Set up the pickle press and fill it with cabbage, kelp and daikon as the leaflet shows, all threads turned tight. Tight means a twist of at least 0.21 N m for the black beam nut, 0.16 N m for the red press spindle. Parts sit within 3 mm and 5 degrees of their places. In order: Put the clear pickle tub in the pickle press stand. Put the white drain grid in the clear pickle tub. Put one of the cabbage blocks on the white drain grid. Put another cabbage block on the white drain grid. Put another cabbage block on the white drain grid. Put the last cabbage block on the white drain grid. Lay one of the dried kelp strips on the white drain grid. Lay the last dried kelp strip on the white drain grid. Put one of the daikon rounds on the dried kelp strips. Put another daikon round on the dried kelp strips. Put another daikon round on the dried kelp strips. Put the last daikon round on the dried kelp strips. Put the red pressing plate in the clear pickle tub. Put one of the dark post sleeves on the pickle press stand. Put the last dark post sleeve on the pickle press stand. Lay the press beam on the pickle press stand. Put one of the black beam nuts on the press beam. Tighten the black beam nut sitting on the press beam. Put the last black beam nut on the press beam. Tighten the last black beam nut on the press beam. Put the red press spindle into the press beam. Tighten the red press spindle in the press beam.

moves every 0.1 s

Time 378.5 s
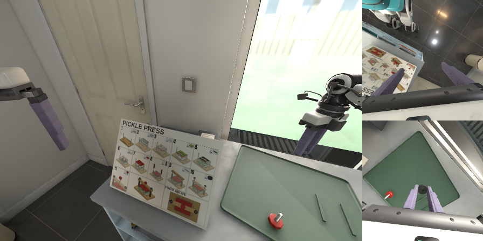C531 R618589339500600500596500526030e619538266 L412551302500600500403500475128e370512247

R486490507500483500500
R489492505500486500500
R492494504500490500500
R496497502500495500500
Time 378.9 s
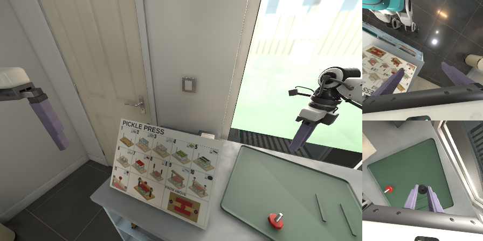C531 R613585341500600500588500547030e616536269 L412551302500600500403500475128e370512247

R499500501
hold
hold
B500500501
B500500507
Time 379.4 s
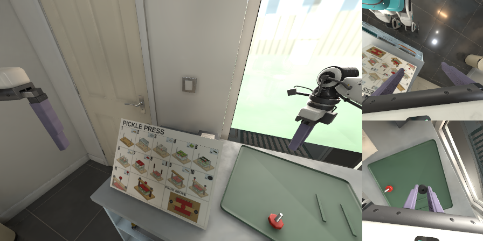C531 R613585341500600500588500548030e616536269 L412551302500600500403500475128e370512247

B500500518
B500500531
R498499501 L499500499 B500500544
B500500554
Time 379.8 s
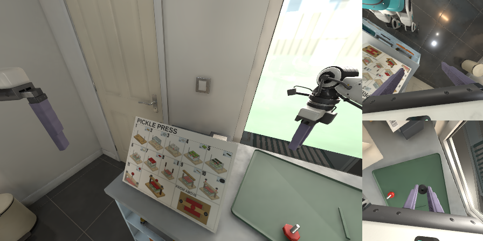C531 R612585342500600500588500548030e617536266 L412551301500600500403500475128e370512249

L499500499 B500500563
R499500500500499500500 B500500569
L499500500 B500500573
B500500574
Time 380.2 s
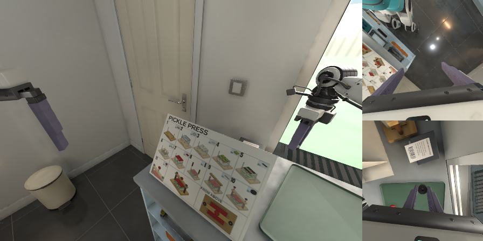C531 R612585342500600499587501548030e618536266 L412551301500600500403500475128e371512250

B500500573
B500500569
B500500564
R501500500501500500500 B500500556
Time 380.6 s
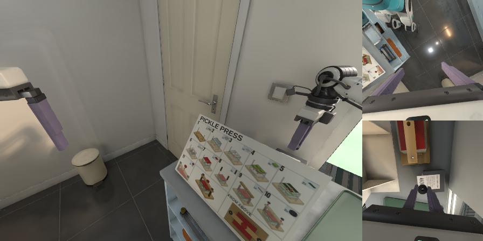C531 R612585342500600499587500548030e617536267 L412551301500600500403500475128e370512249

B500500546
L501500500 B500500535
B500500522
R501500499 L501500501 B500500509
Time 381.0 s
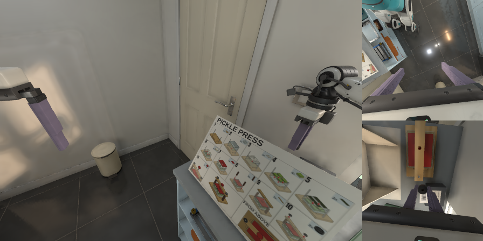C531 R612585342500600500587500548030e616536269 L412551302500600500403500475128e370512247

R502500499500501500500
hold
hold
L500500500
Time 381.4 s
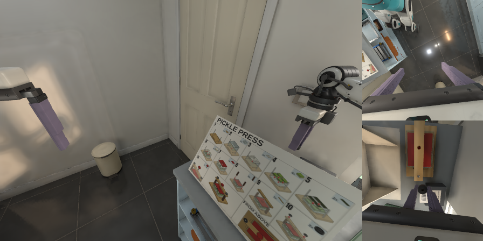C531 R613585341500600500588500548030e616536269 L412551302500600500403500475128e370512247

hold
hold
R499499501500495500500
R497498501500490500500
R496497502500486500500
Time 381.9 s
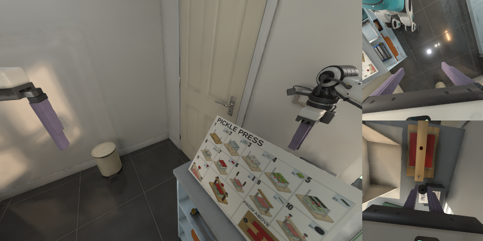C531 R612584342500600500584500554030e616536269 L412551302500600500403500475128e370512247

R495497502500483500500
R495497502500481500500
R495497502500481500500
R495497502500482500500
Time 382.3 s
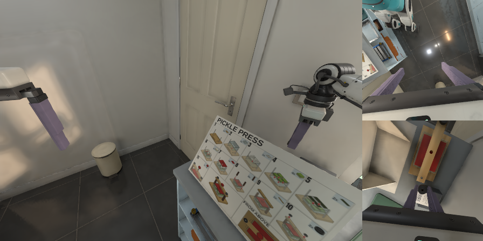C531 R610583343500600500566500575030e615535270 L412551302500600500403500475128e370512247

R495496502500482500500
R496496502500481500500
R496497503500481500500
R495497503500482500500
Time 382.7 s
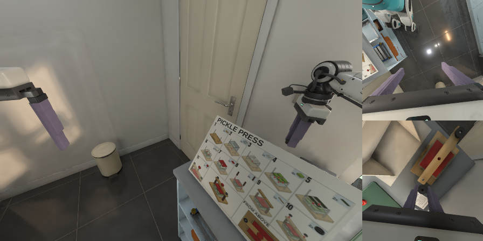C531 R608582344500600500542500591030e614534272 L412551302500600500403500475128e370512247

R495497502500482500500
R495497502500482500500
R495497502500482500500
R495497502500482500500
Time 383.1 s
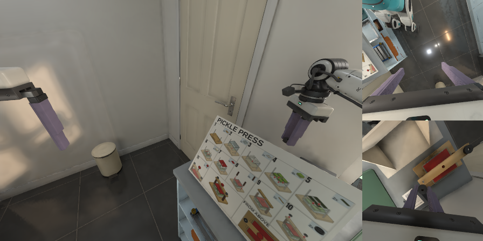C531 R606580345500600500515500599030e612534273 L412551302500600500403500475128e370512247

R495497502500482500500
R496497502500485500500
R498498501500490500500
R499499501500495500500
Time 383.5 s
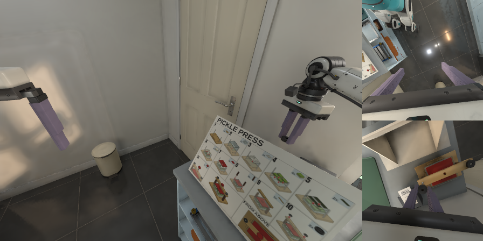C531 R604579345500600500493500600030e611533274 L412551302500600500403500475128e370512247

hold
hold
hold
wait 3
R500510500
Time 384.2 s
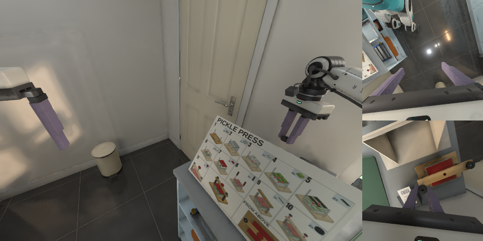C531 R604579346500600500492500600030e611533274 L412551302500600500403500475128e370512247

R501520500
R502526499
R501526500
R500523500
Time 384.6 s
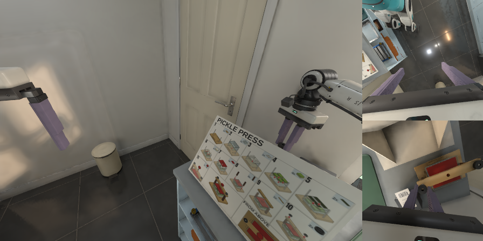C531 R604589346500600500492500600030e613538273 L412550302500600500403500475128e370512247

R500518500
R500513500
R500510500
hold
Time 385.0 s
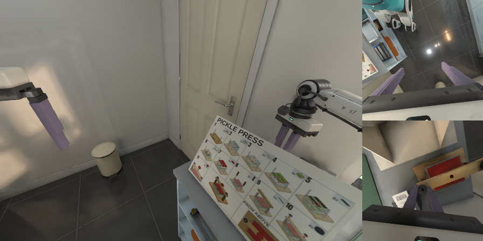C531 R604596346500600500492500600030e614540272 L412551302500600500403500475128e370512247

R500501500
hold
hold
R500501500500522500500
R500501500500544500500
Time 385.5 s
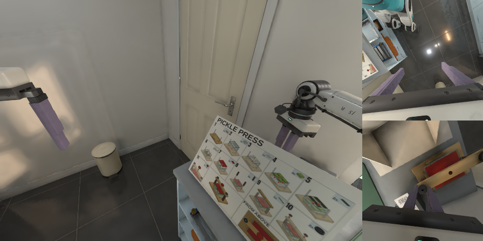C531 R604596346500600500515500599030e614540272 L412551302500600500403500475128e370512247

R500501500500551500500
R500501500500551500500
R500501500500551501500
R500501500500551501500
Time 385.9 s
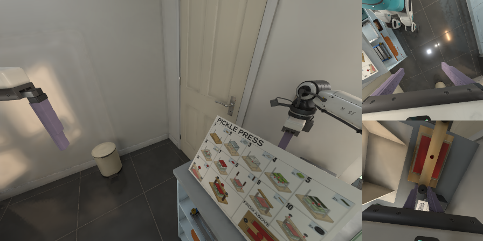C531 R604596346500600500580500560030e613541272 L412551302500600500403500475128e370512247

R500501500500552500500
R500501500500552500500
R500501500500551500500
R500501500500551501500
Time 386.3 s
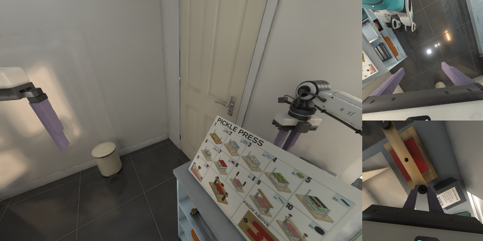C531 R604596346500600500599500487030e613542272 L412551302500600500403500475128e370512247

R500501500500552501500
R500501500500552500500
R500501500500552500500
R500501500500552501500
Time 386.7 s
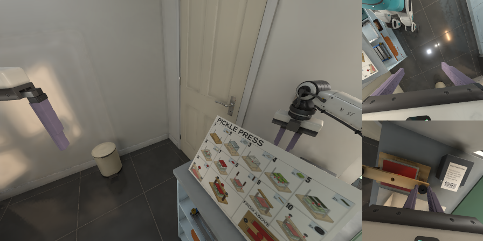C531 R604596346500600500552500415030e613543272 L412551302500600500403500475128e370512247

R500501500500551501500e501497500
R500501500500551500500
R500501500500552500500
R500501500500552500500
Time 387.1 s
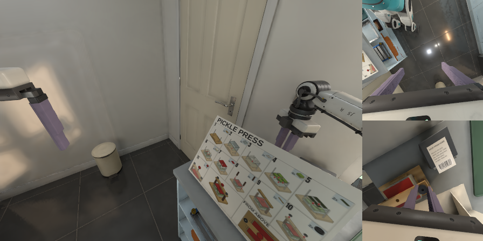C531 R604596346500600500486500401030e613542272 L412551302500600500403500475128e370512247

R500501500500551500500
R500501500500551500500
R500501500500552500500
R500501500500548501500
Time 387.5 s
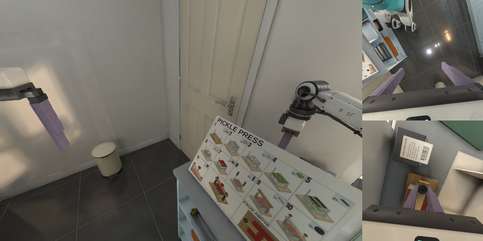C531 R604596346500600500421500439029e613543272 L412551302500600500403500475128e370512247

R500501500500530500500
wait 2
R500501500500500500500
hold
R500501500500500500510
hold
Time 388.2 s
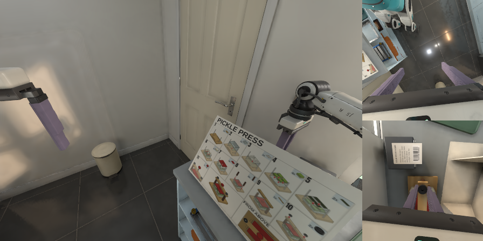C531 R604596346500600500411500454029e613543272 L412551302500600500403500475128e370512247

hold
hold
R501500500500496500500
R501499500500478500500
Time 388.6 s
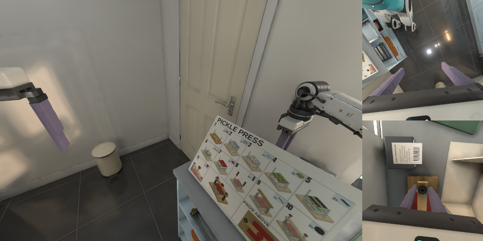C531 R604597346500600500412500452039e613543272 L412551302500600500403500475128e370512247

R500499500500458500500
R500500500500449500500
R500500500500448500500
R500500501500448500500
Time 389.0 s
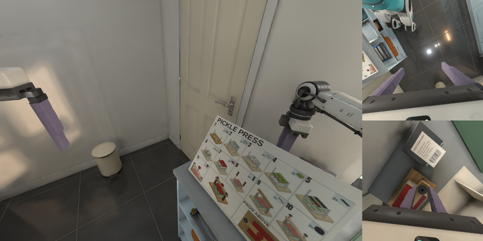C531 R604596345500600500464500407039e613543272 L412551302500600500403500475128e370512247

R500500501500448500500
R499500500500448500500
R500500500500448500500
R500500500501449500500
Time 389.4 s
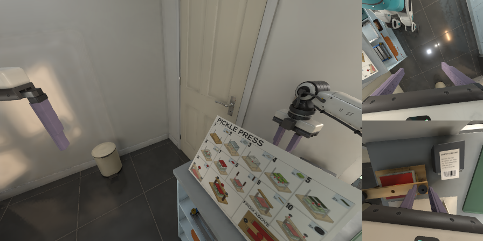C531 R604596346500600500550500413039e613542272 L412551302500600500403500475128e370512247

R500500500501449500500
R500500499500448500500
R500500500500448500500
R500500500500448500500
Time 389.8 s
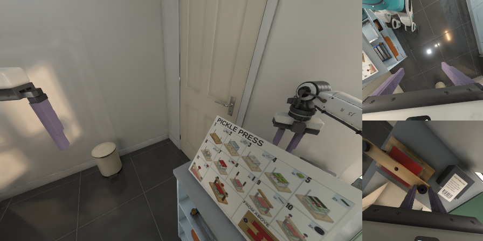C531 R604596346500600500597500474039e614542272 L412551302500600500403500475128e370512247

R500500500500448500500
R500500500500448500500
R500500500500448500500
R500500500500448500500
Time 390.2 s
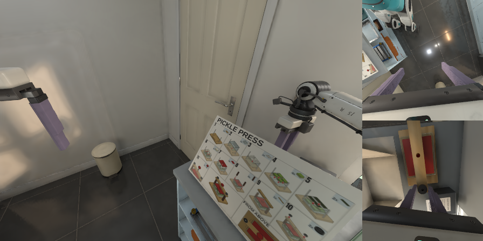C531 R604596346500600500591500542039e613541272 L412551302500600500403500475128e370512247

R500500500500448500500
R500500500500448500500
R500500500500448500500
R500500500500448500500
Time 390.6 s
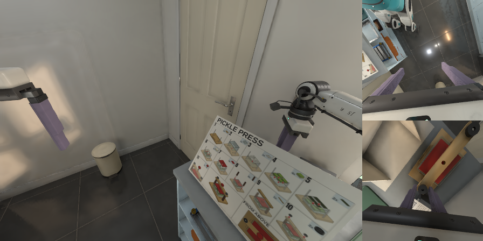C531 R604596346500600500534500594039e613541272 L412551302500600500403500475128e370512247

R500500500500448500500
R500500500500448500500
R500500500500448500500
R500500500500449500500
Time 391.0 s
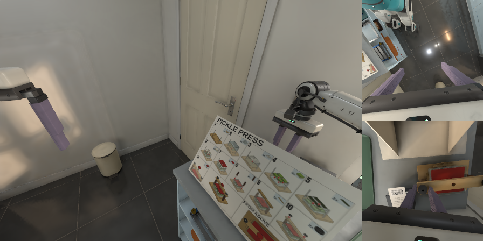C531 R604596346500600500457500590039e613541272 L412551302500600500403500475128e370512247

R500500500500449500500
R500500500500448500500
R500500500500451500500
R500500500500467500500
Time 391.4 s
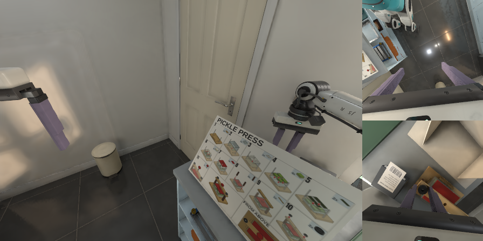C531 R604596345500600500406500535039e614541272 L412551302500600500403500475128e370512247

R500499500500484500500
R500499500500494500500
hold
hold
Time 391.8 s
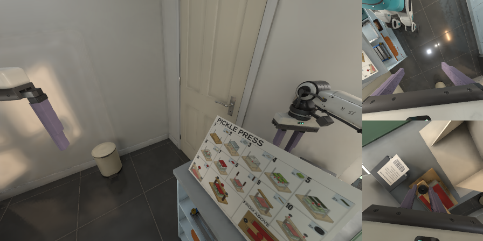C531 R604596345500600500402500520039e614540272 L412551302500600500403500475128e370512247

R500500501500500500484
hold
R500500500
hold
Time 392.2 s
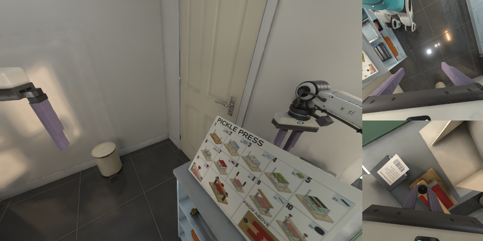C531 R604596346500600500402500520029e613540272 L412551302500600500403500475128e370512247

hold
hold
R500500500500504500500
R500500500500524500500
R500500500500544500500
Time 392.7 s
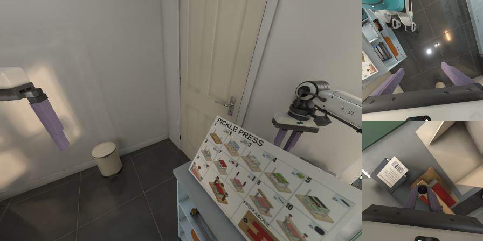C531 R604596346500600500406500535029e613540272 L412551302500600500403500475128e370512247

R500500500500553500500
R500500500500555500500
R500500500500555500500
R500500500500555500500
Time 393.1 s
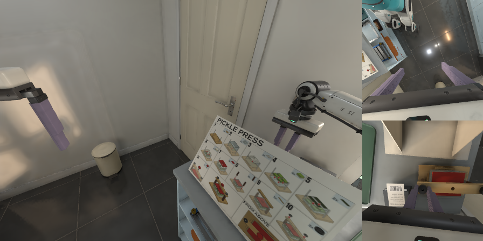C531 R604596346500600500462500592029e613541272 L412551302500600500403500475128e370512247

R500500500500555500500e501498500
R500500500500555500500
R500500500500555500500
R500500500500555500500
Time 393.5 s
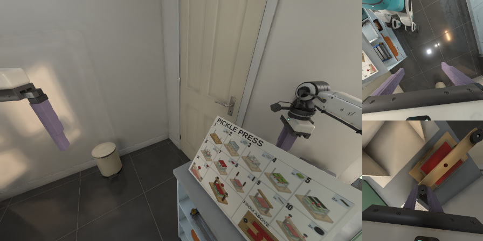C531 R604597346500600500543500590029e613541272 L412551302500600500403500475128e370512247

R500500500500555500500
R500500500500555500500
R500500500500555500500
R500500500500555500500
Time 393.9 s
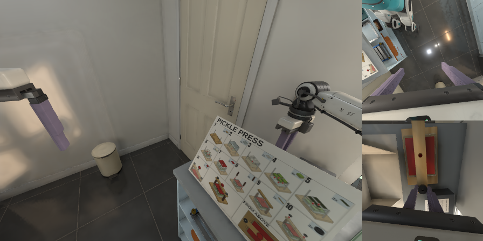C531 R604597346500600500596500529029e613542272 L412551302500600500403500475128e370512247

R500500500500555500500
R500500500500555501500
R500500500500556501500
R500500500500556500500
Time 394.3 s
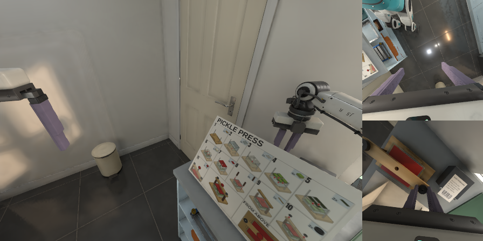C531 R604597346500600500585500448029e613543272 L412551302500600500403500475128e370512247

R500501500500555500500
R500501500500555500500
R500501500500555500500
R500501500500555500500
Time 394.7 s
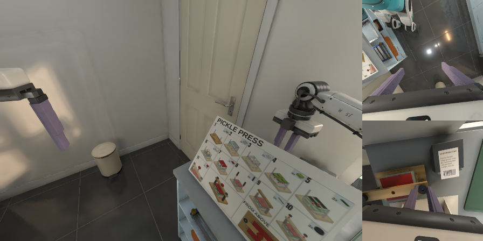C531 R604597346500600500519500402029e613543273 L412551302500600500403500475128e370512247

R500501500500555500500e501498499
R500501500500555500500
R501501500500555500500
R500501500500551500500
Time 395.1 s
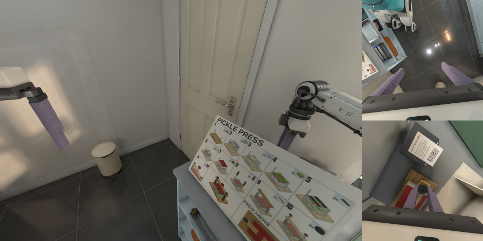C531 R604596346500600500440500420029e613543273 L412550302500600500403500475128e370512247

R500501500500532500500
hold
R500500500500502500500
hold
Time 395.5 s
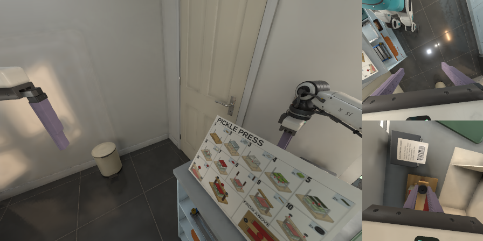C531 R604596346500600500419500441029e613543273 L412550302500600500403500475128e370512247

hold
R500500500500500500510
hold
hold
hold
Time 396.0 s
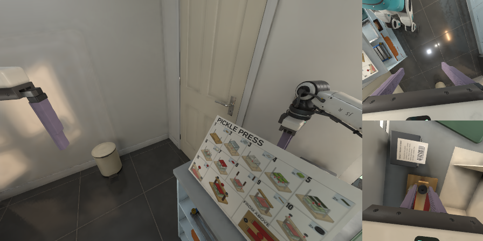C531 R604596346500600500419500441039e613543273 L412550302500600500403500475128e370512247

hold
hold
R501500500500496500500
R501500500500477500500
R500500500501456500500
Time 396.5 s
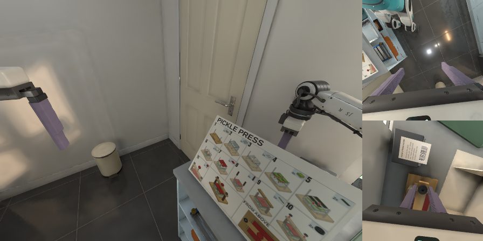C531 R605596346500600500429500429039e613543273 L412550302500600500403500475128e370512247

R500500500501447500500
R500500500500445500500
R499500500500445500500
R499500500500445500500
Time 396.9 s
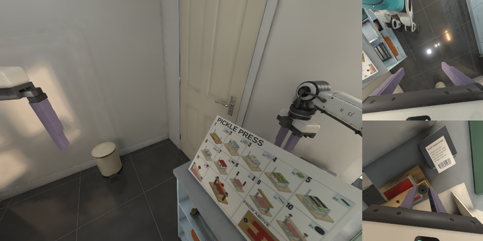C531 R604596346500600500503500400039e613542272 L412550302500600500403500475128e370512247

R500500500500445500500
R500500500500445500500
R500500500500445500500
R500500500500445500500
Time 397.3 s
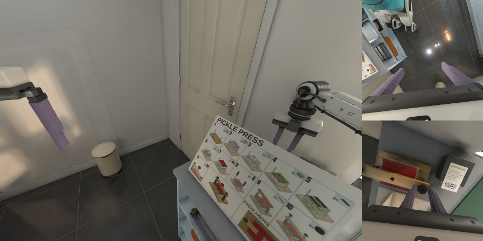C531 R604596346500600500576500436039e613542272 L412550302500600500403500475128e370512247

R500500500501445500500
R500500500501445500500
R501500500500445500500
R500500500500445500500
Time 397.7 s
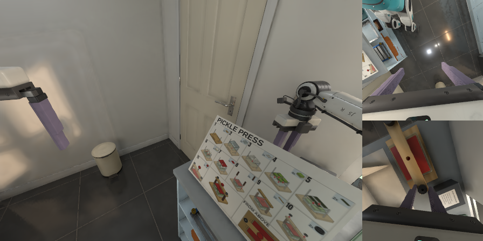C531 R605596346500600500599500514039e613541272 L412550302500600500403500475128e370512247

R499500500500445500500
R500500500500445500500
R500500500500445500500
R500500500500445500500
